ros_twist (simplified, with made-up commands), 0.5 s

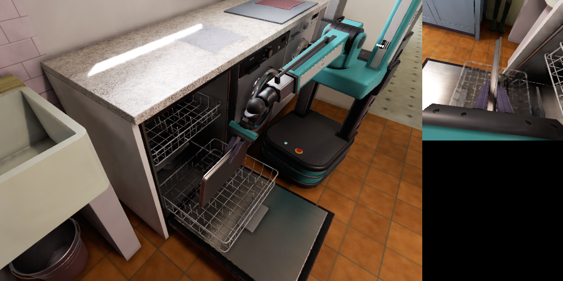R 780 -39 547, 62 2 -78, 17 -98 11, 18. Camera 1312 440 1333, -49 -54 -69, -74 67 0

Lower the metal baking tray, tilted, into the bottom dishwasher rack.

twist: {linear: {x: 0.003, y: -0.010, z: -0.087}, angular: {x: 0.00, y: 0.00, z: 0.00}}
gripper: {position: 0.000}
